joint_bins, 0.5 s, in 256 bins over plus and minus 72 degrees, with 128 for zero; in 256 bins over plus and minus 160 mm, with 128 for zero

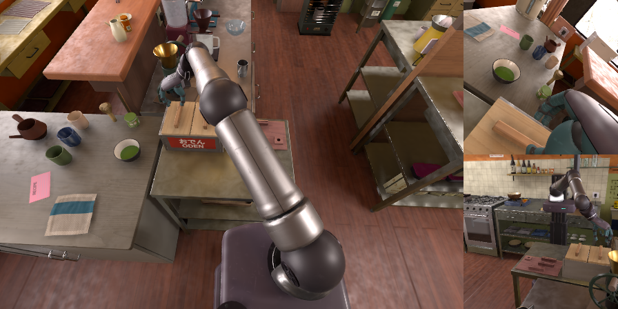R joints -32 68 -23 41 -118 -66 95, 647 390 219, -2 2 -100, 5 100 2, 38, tips 15 20 124, 24 74 126, 6 73 125, -10 40 66, -22 39 60. Torso joints 837. Camera 13 157 850, 53 0 -85, 1 -100 0

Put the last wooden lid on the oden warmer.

122 106 125 157 127 128 121 101 128 128 128 128 128 128 128 128 128 128 128 128 128 128 128 128
